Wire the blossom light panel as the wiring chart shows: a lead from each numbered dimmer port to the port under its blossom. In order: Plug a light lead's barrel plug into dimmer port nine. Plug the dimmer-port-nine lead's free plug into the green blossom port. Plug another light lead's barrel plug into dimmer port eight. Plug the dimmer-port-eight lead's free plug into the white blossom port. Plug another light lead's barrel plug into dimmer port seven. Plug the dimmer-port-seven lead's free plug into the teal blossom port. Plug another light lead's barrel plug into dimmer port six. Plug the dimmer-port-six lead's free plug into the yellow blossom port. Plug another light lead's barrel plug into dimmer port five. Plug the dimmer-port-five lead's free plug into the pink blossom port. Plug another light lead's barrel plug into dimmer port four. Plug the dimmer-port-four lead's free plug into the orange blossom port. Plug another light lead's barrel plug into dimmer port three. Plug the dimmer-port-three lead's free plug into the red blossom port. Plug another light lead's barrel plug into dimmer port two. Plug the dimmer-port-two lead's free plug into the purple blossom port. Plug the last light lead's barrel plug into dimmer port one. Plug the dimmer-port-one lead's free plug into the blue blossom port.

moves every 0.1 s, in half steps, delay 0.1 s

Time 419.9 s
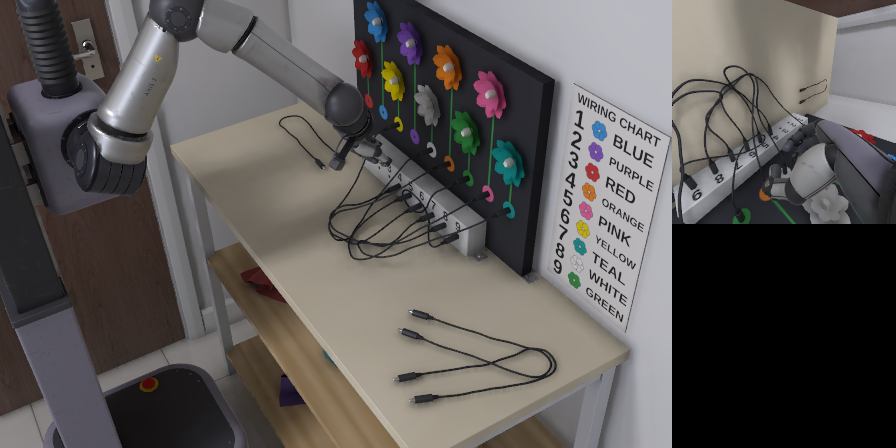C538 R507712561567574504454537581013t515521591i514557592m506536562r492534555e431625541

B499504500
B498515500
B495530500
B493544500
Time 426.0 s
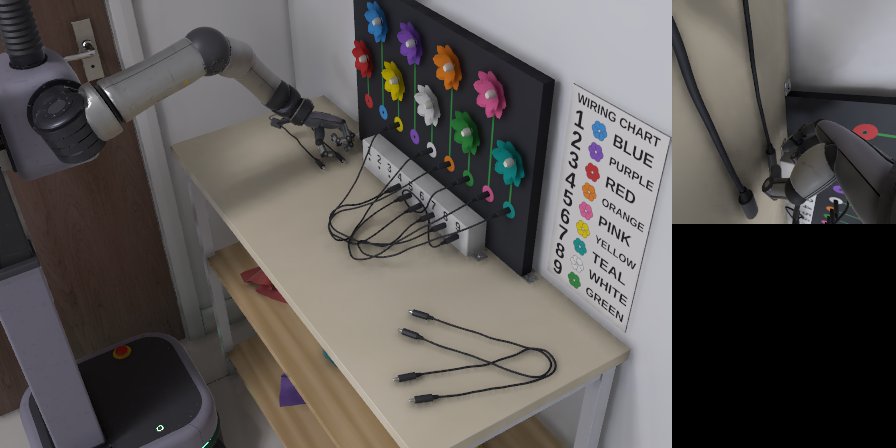C538 R486756635532577445589495545013t515521591i514557592m506536562r492534555e427671598

R498512500
hold
hold
Rt501500500
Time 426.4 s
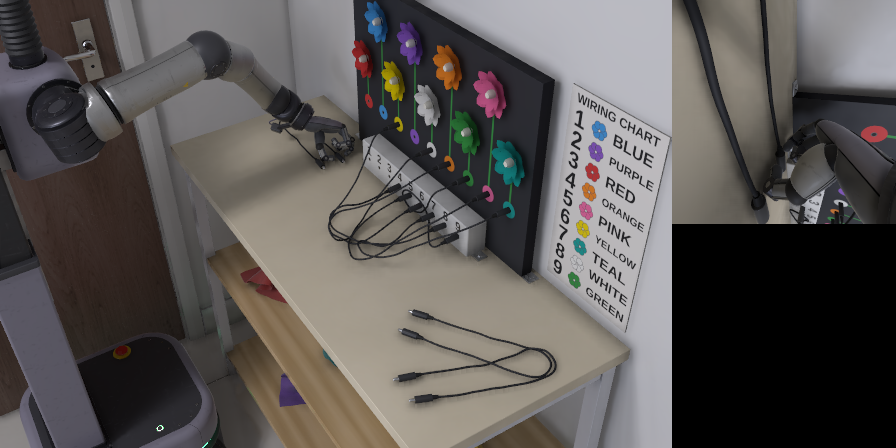C538 R486758635532577446589495545012t513522590i514557592m506536562r492534555e427672598

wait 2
R500504500t501505500i501495499
Ri501495500
Ri500495500
Ri500495500
Ri501495500
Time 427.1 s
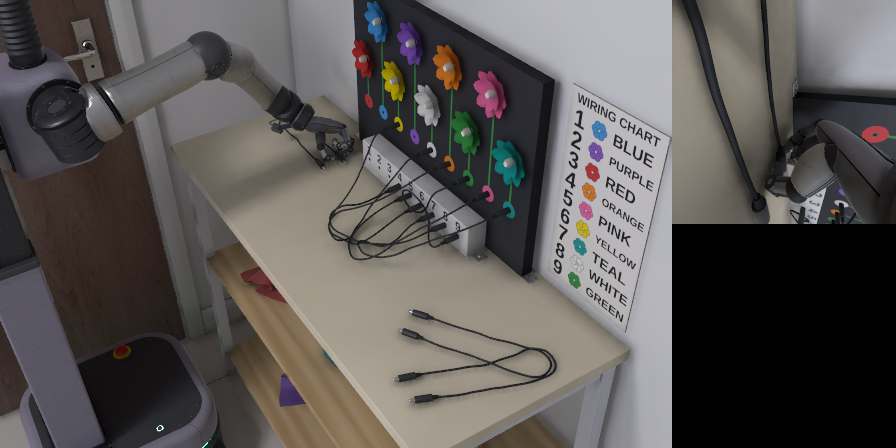C538 R486758635533577446589494545006t513526590i515553592m506536562r492534555e427672598

R496504499t501501501i501495500
Rt501502500i501495500
Rt501503500i500497500
Rt501502499i500497498
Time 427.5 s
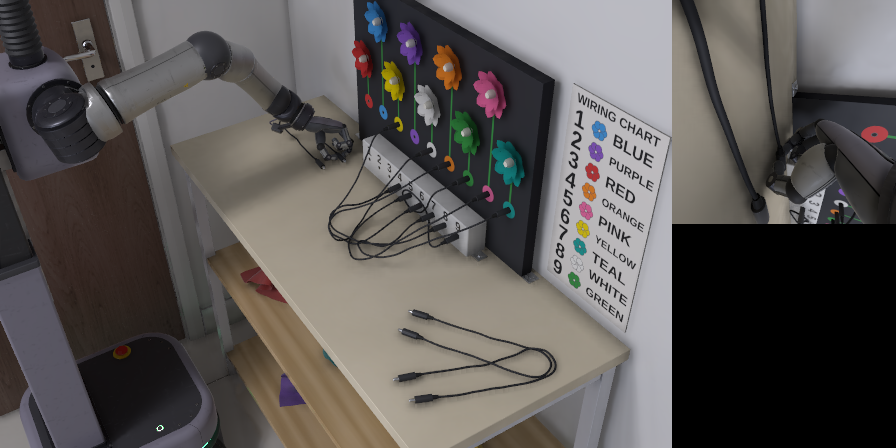C538 R486757635533577446589494545003t514527590i515549592m506536562r492534555e427672598

Rt501505497i501494496m500500498r500500498
R498498498t502508495i502490494m500500497
R498486500t502508496i502491495r500500497
R496464501t502510496i502490495m500500497
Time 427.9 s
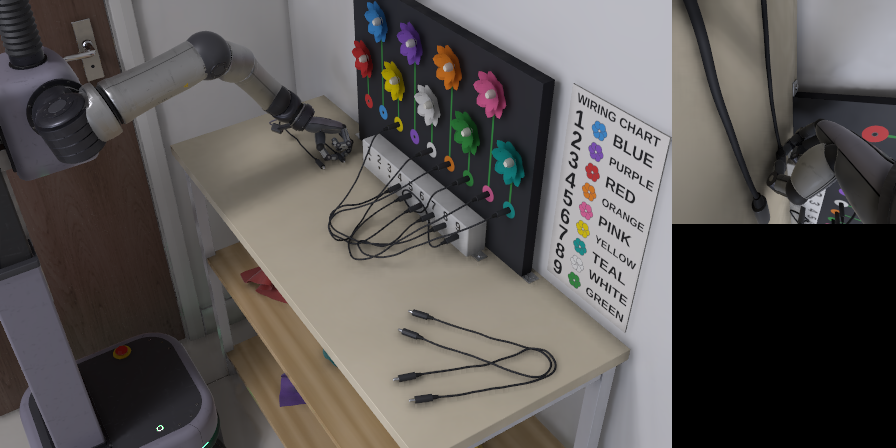C538 R486758635532577446589494545002t514527589i515548591m506536560r492534553e427671598

R496440499t501507498i501493498r500500498e500456484
R485420490t500504499i500496499m500500497r500500498e498434472
R469406478498498500500r500500498
R440396462498494502500m500500497r500500498
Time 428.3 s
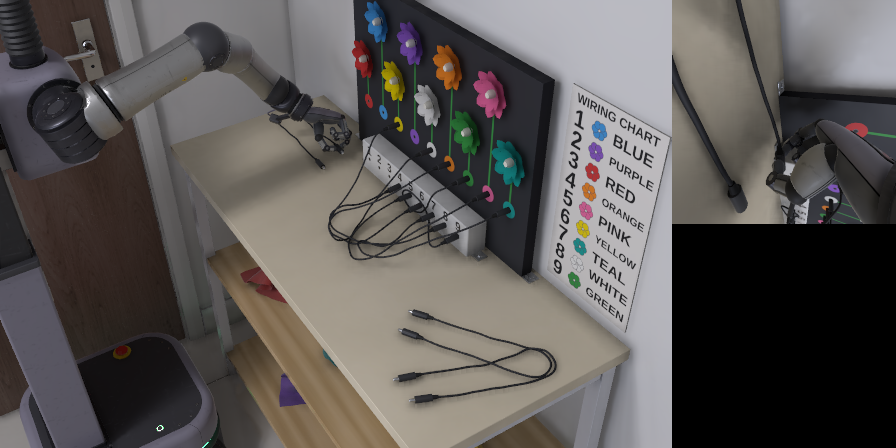C538 R485748634533577446589495545002t514527590i515548592m506536556r492534551e426661594

R416390445498490502500t500505497i501495497r500500498
R408394434499484504500t500507497i501494496r500501498e461376416
R416406429497476504500t501508497i502493496m500501499e461392404
R452434430493460509500t501509496i502492495m500501499e476422392
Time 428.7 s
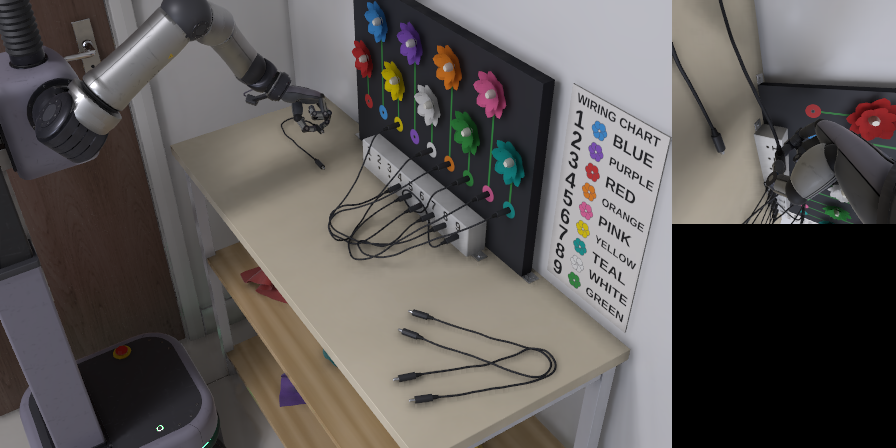C538 R472729625536578448585496552002t514527590i515548592m506536554r492534548e420640581

R487464433488444514500i501491495r500501499e489450384
R514486438484430514500t501510495i501490494m500501499
R526496440482424515500
R528500440482422513500r499501500
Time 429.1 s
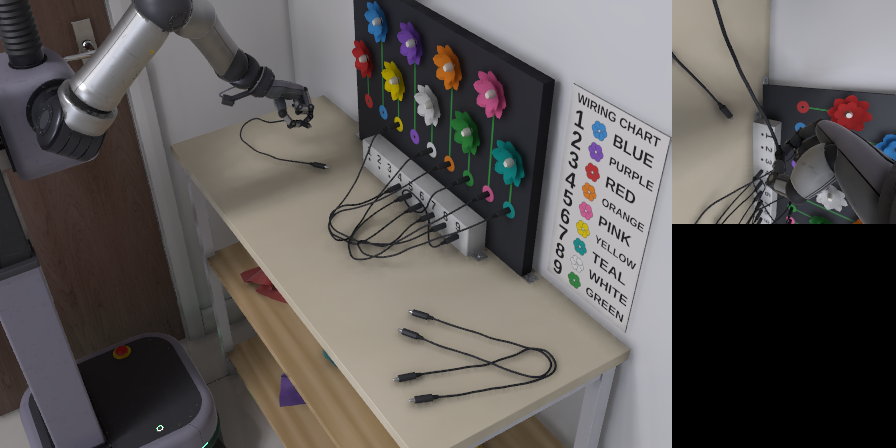C538 R470723613547577457563506578002t514528590i516548592m506538553r492536547e419633561

R530500439481422511500
R530500439481420507500
R530498439480420505500
R530498439478420503500
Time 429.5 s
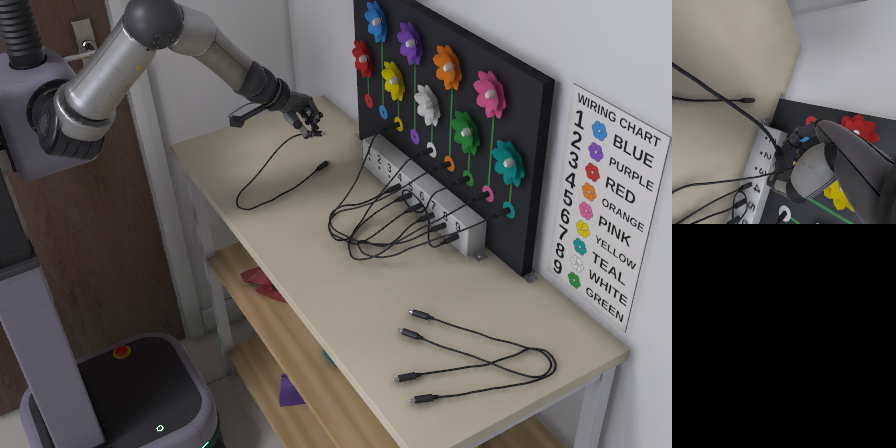C538 R476723603559576473519519596002t514528590i517547592m506538553r491536547e417632548

R531502441478422501500
R533516447479426497500
R536538455481434496500e532528500
R543578472485448496500e560560498
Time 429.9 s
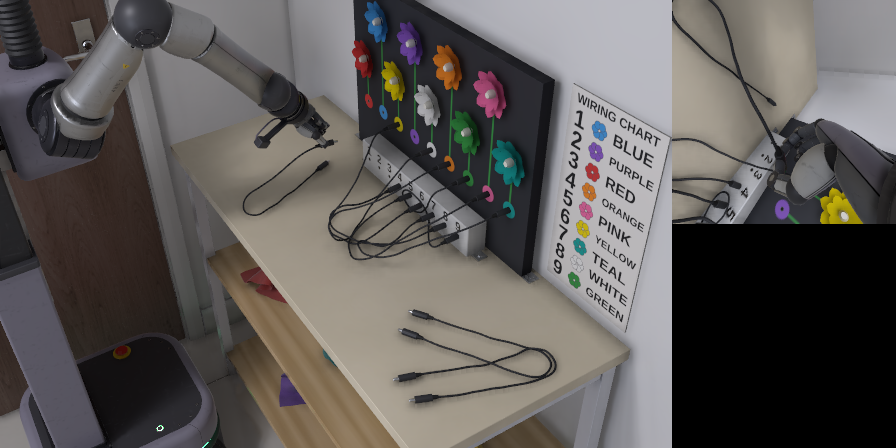C538 R482724594568573494475531592002t514528590i517547592m506538553r491536547e417633547

R549610489490462497500e578584512
R558614512494476497500t502508496i500492495e580596526
R568596525498486498500t503509495i501491494
R570566537500492498500
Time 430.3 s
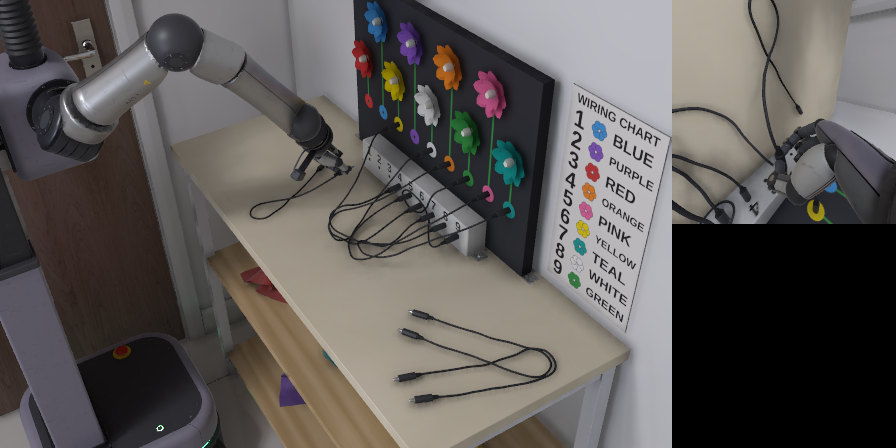C538 R492742592569572505455537582003t514528590i515547592m506538553r491536547e430647551

R566544538t502510495
R551526534t501511495i500490494
R536516525
R520506515
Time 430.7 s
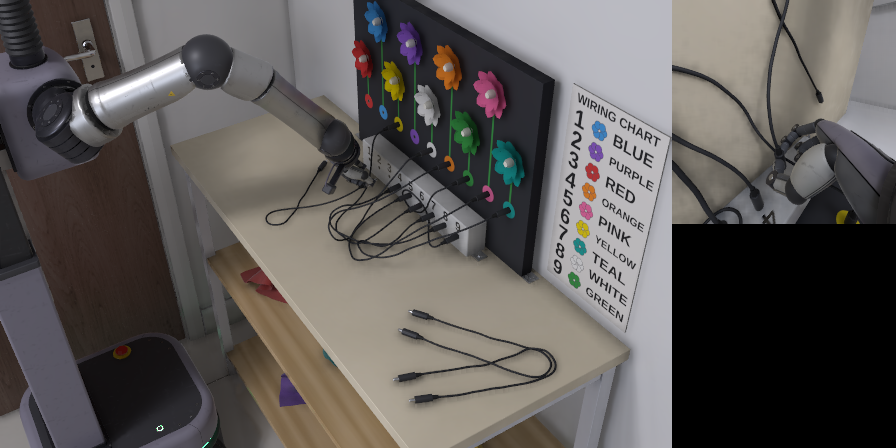C538 R503750598569572506453537580002t514528590i516547592m506538553r491536547e436658560

Rt501508497i502492496
Rt501505498i501494498
hold
hold
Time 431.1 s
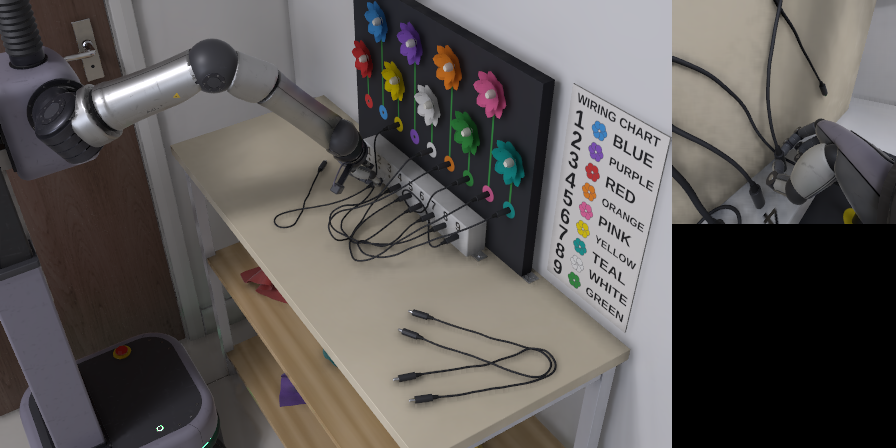C538 R505751599569572507454537581003t515527590i516547592m506538553r491536547e436659561

Ri501494497
R498498502498500500500
R501498506496502503500
R503498508
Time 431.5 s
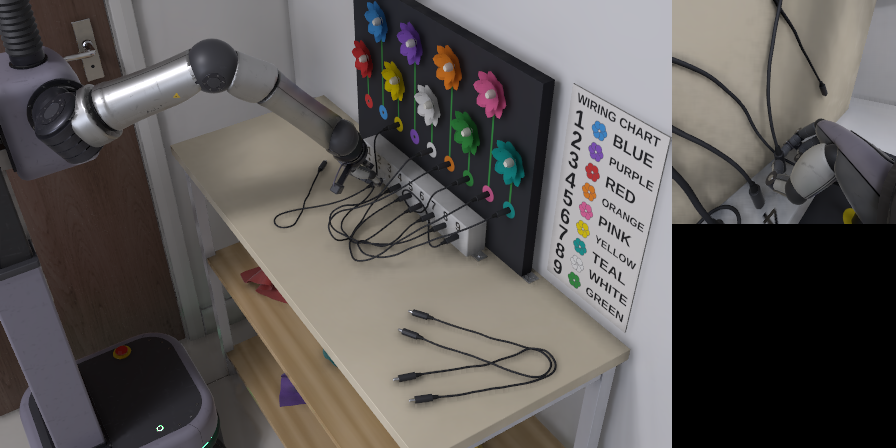C538 R505751599569572506454537581003t515527591i516547592m506538553r491536547e436659562

R503500508496502503500
R505500505
R505498505
R505498505
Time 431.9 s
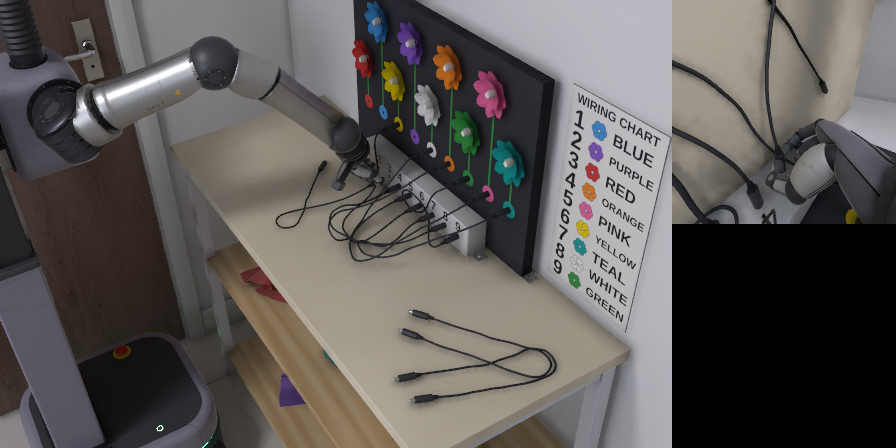C538 R506751601568573504454538580003t515527591i516547592m506538553r491536547e436660565

R505498505
R504498503
R503498504
hold
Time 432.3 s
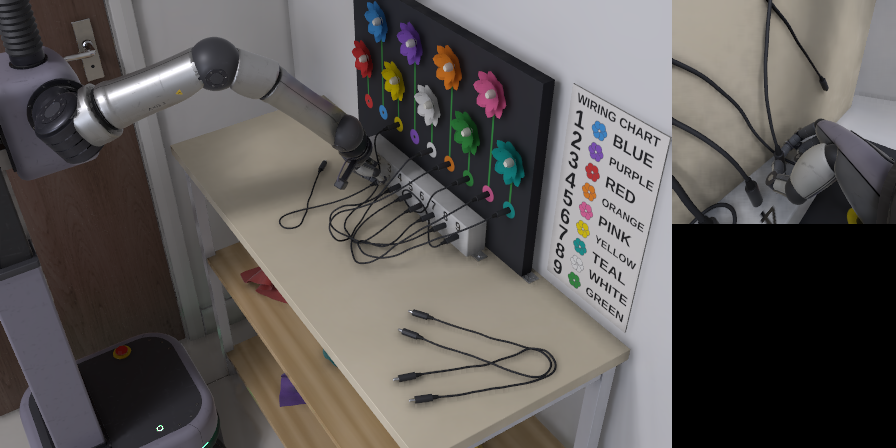C538 R507751601568573504454538580003t515527591i516547592m506538553r491536547e436660566

R500496502
R500494502
hold
R498494502t500507497
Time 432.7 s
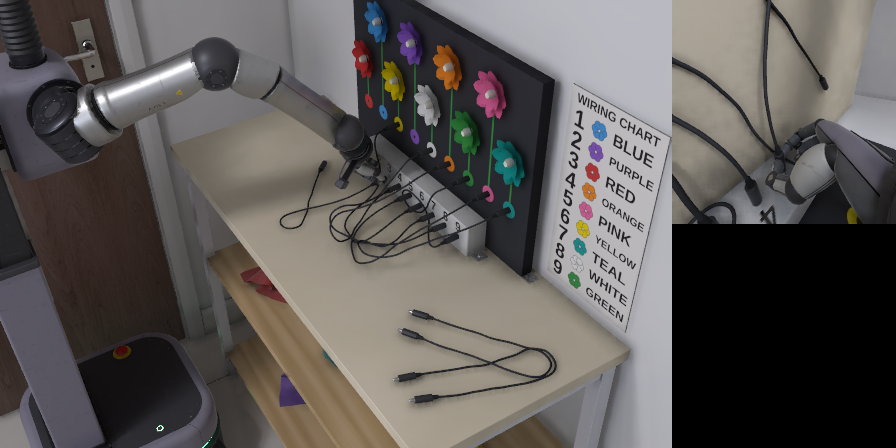C538 R507751601568573504454538580003t515527591i516547592m506538553r491536547e436660566

Rt500508497i501493496
Rt500509496i501492495
Rt501510496i502491495
Rt501511495i502490494
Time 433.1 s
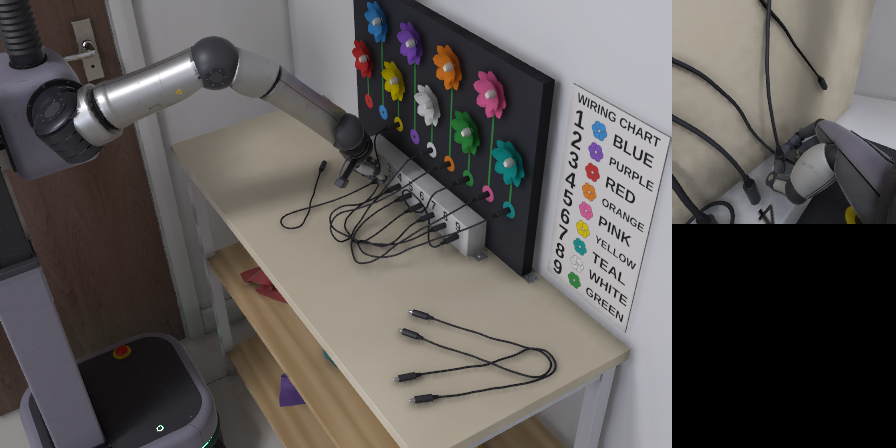C538 R507751601568573504454538580003t515527591i515547592m506538553r491536547e436660566

Rt501510496i501491495
Rt500509496i498492495
Rt500510496
Rt501509496
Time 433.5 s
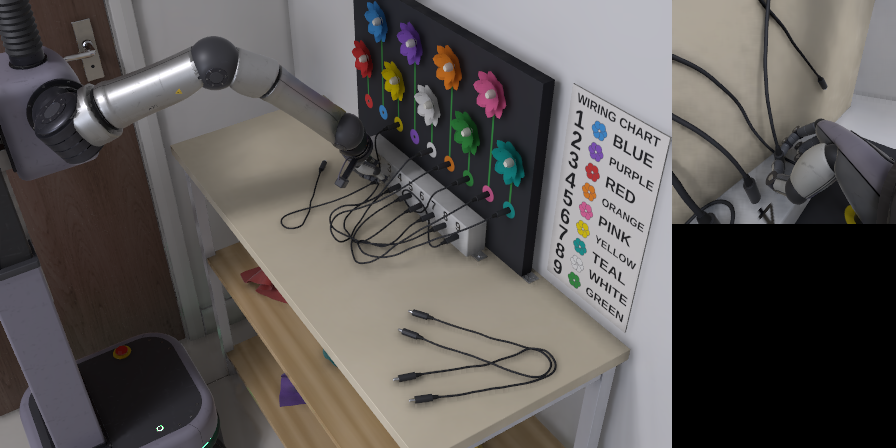C538 R507751602568573504454538580003t514527591i515547592m506538553r491536547e436660566

Rt501510495i502490494
Rt502513493i503488492
Rt502519489i504483488m500500501
R498496502t502521487i504481486
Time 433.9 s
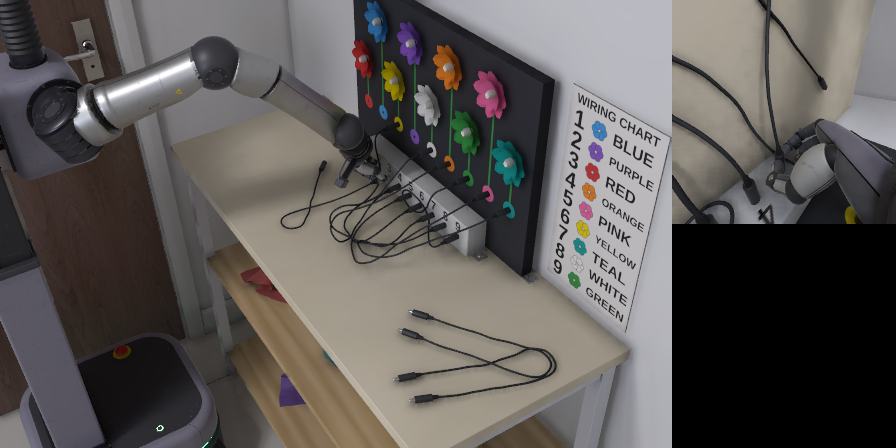C538 R507751602568573504454538580003t515527591i515547592m506538553r491536547e436660566

R501494504t503521487
R504492503m500500499
R506494503i504481485
R510494503
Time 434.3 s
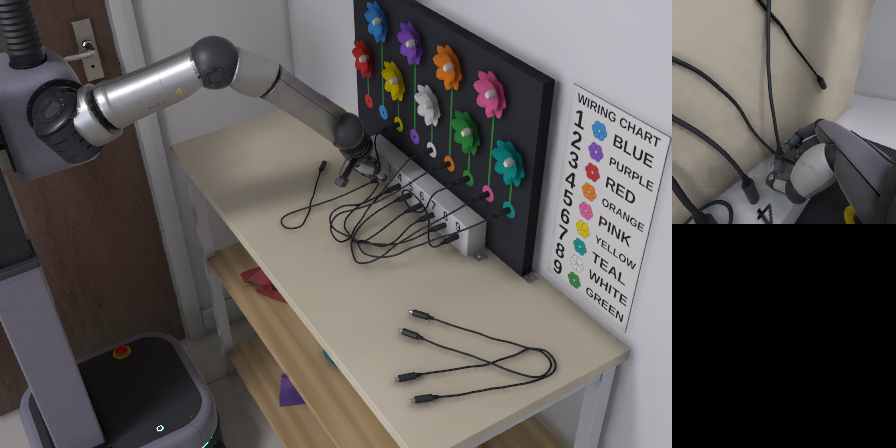C538 R507750602568574504454538580002t515528591i516547592m506538553r491536547e436660567

R512496502
R514496502
R515498504
R515498504
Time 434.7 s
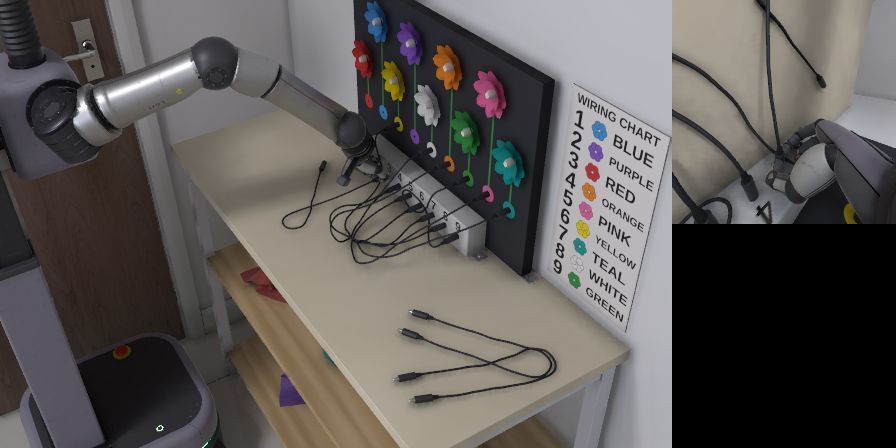C538 R508750602567574504454538580002t516528591i516547592m506538552r491536547e436661568

R513498508
R513496508
R515494510
R517494508
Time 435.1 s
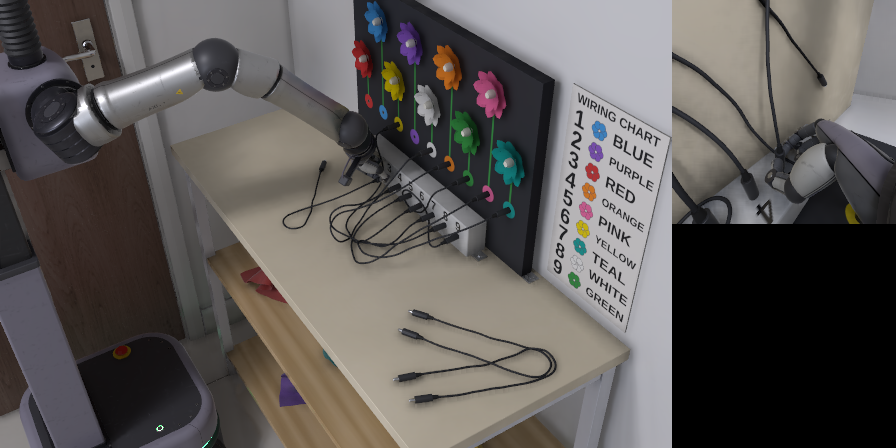C538 R509750602567574504454538580002t517528590i516547592m506538552r491536547e436662568

R517494506
R512494502
hold
R512494502
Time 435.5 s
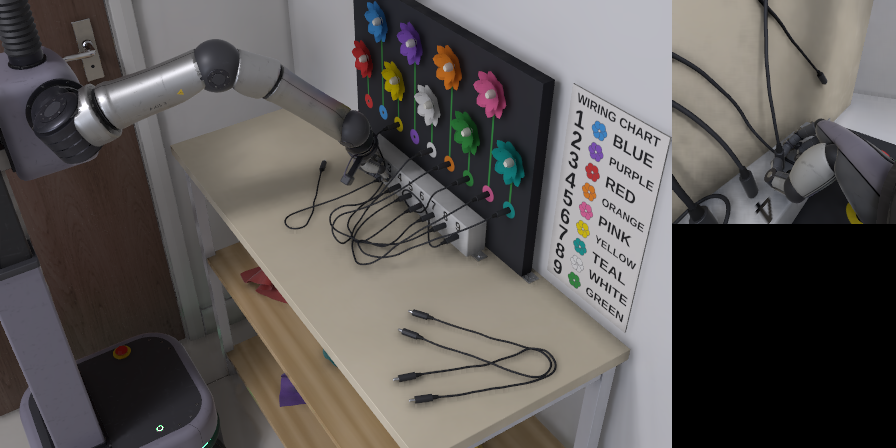C538 R510750603567574504453538580002t518528590i516548592m506538552r491536547e437663569

hold
R510494503
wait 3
R504496503
R498498502
R494498501
R492498499
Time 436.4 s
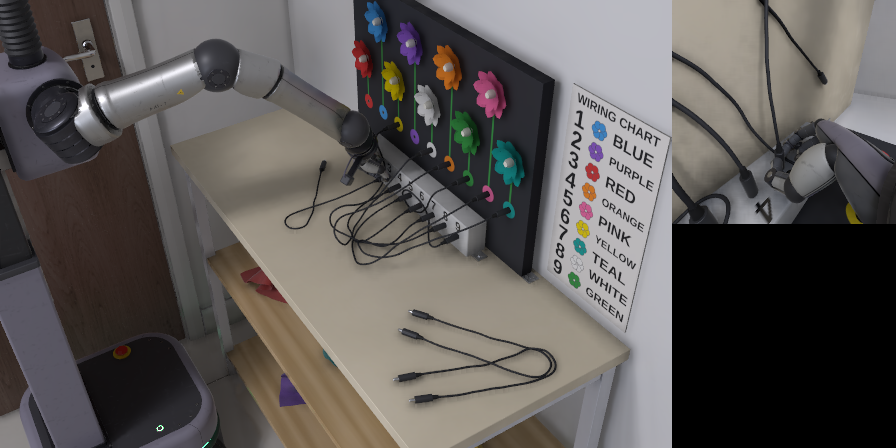C538 R510750603568573504454538580002t517528591i516547592m506538552r491536547e436662568

hold
Rt500517491i504483489r500500499
Rt500515492i503485491
Ri503484490
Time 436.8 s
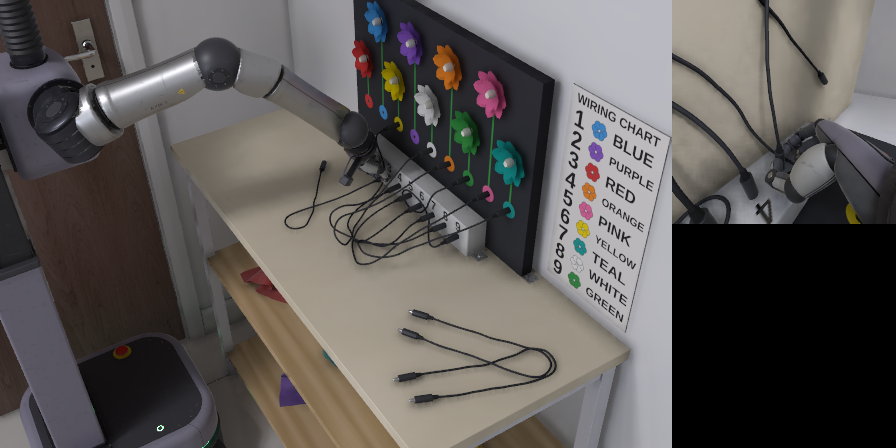C538 R509750603568573504454538580002t517528591i515547593m506538552r491536547e436661568

Rt500518490i504483488
Rt501520488i504481486
Rt501522486i504480484
hold
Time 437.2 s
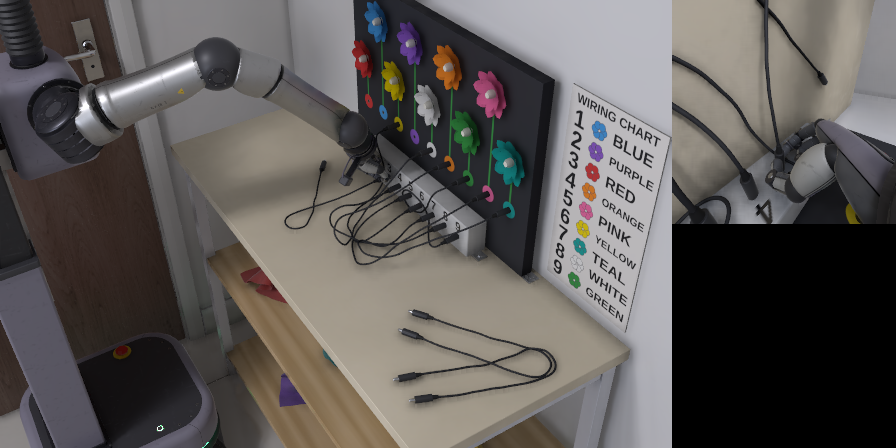C538 R509750603568573504454538580002t516528591i516547593m506538552r491536546e436661568

hold
Rt501519488i504482486m500500501r500500501
Rt500510495i502492493m500499504r501499504
Rt498498499i499505497m500497507r501498506
Rt498494499i499510498m500499506r500500506
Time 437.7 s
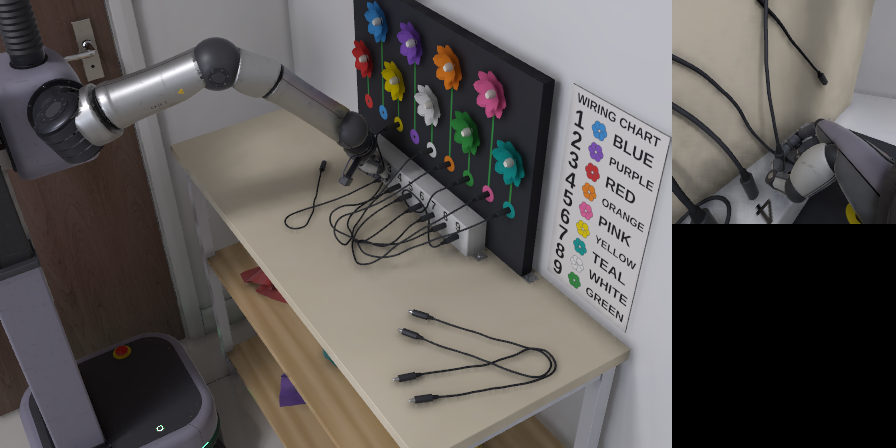C538 R509750603568573504454538580002t516528591i517547592m506537555r491536549e436661568

Rt498492500i497511500m500500505r500499505
Ri498507501m500501504r500499504
Rt500498500i499502500r500499502
hold
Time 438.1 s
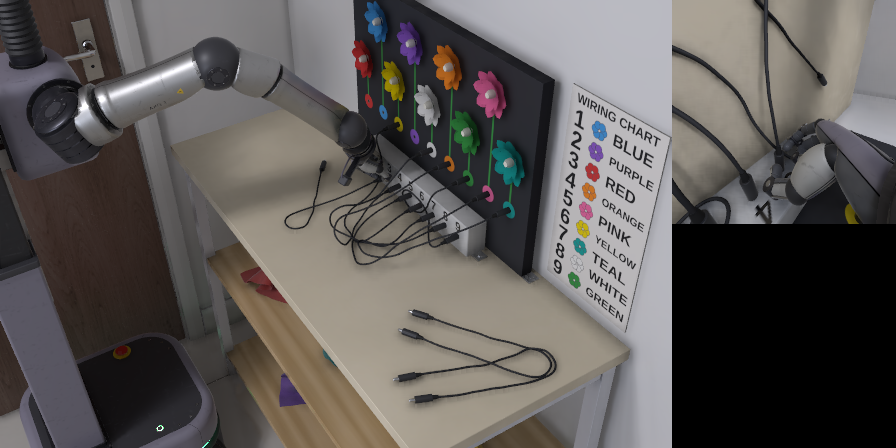C538 R509750603568573504454538580014t514521591i514558592m506536562r492534555e436661568

Ri500499500
hold
R498494500
R496490503
R488482502
R478474501
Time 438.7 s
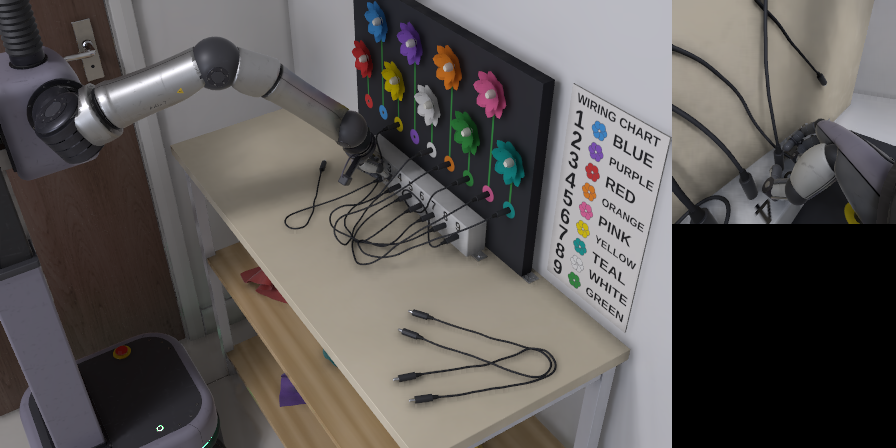C538 R509750603568573504454538580013t514521590i514557591m506537562r492534555e436660568

R463468493
R445464483e479442460
R431458467
R417450451
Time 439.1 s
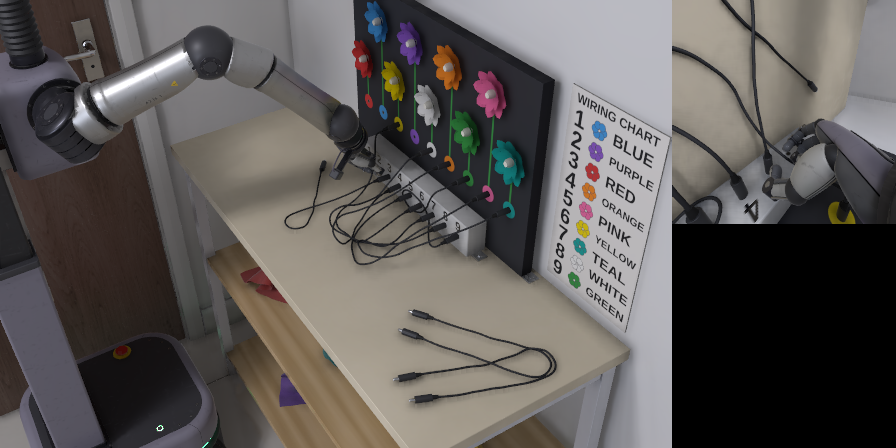C538 R502744601568573504454538580013t514521590i514557591m506537562r492534555e432651562

R414432443502498502500
R414406449502494502500
R424400476507484505500
R435418511512468511500
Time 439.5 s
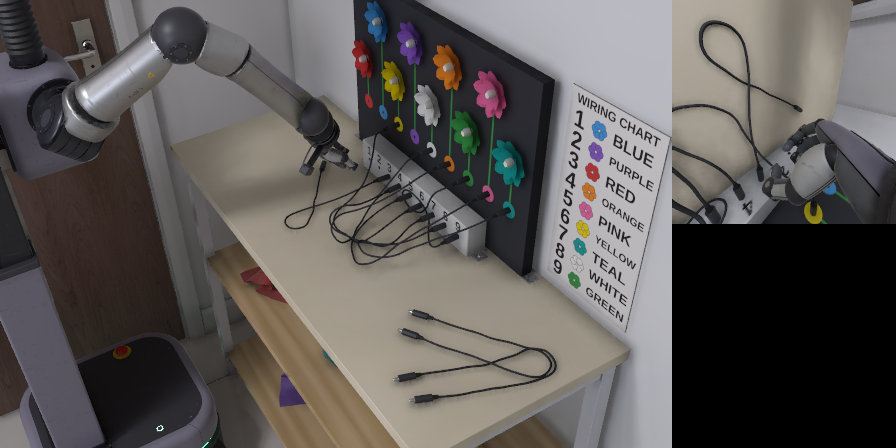C538 R488732592568573507452537580013t514521590i514557591m506537562r492534555e421635552

R445450544518452516500
R454476565521442519500
R455492575523436523500e530528526
R456496579521434523500e536536546
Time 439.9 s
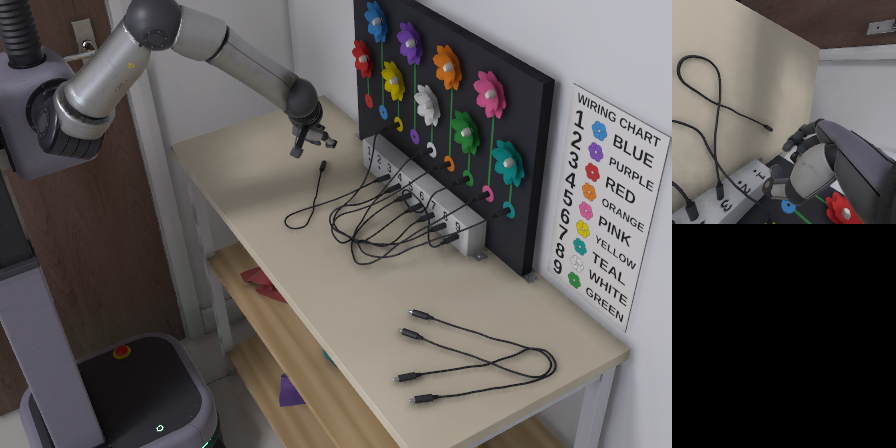C538 R478723600556577532429524566013t514521590i514557591m506537562r492534555e421635552

R454498581520434526500
R458502580516436528500
R476520576514444526500e548574574
R508546574509458521500
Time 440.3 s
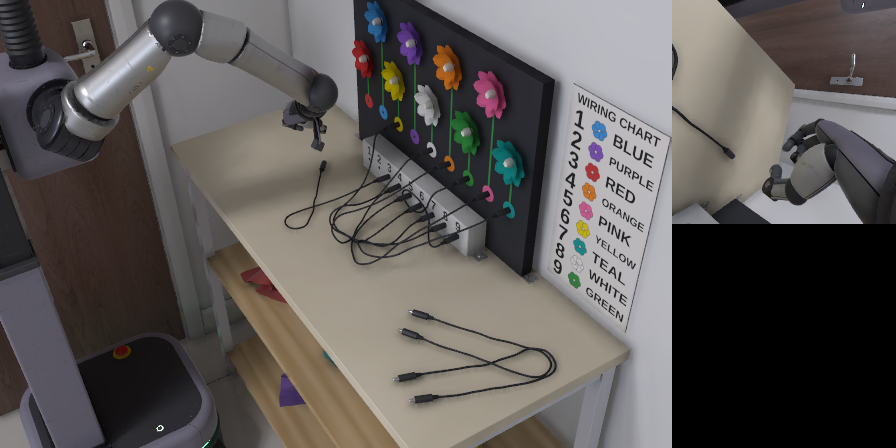C538 R470724615525578557406505535013t514521590i514557591m506537562r492534555e428644563

R529570565506472513500
R539582553503482508500
R531582536503490504500
R519576520
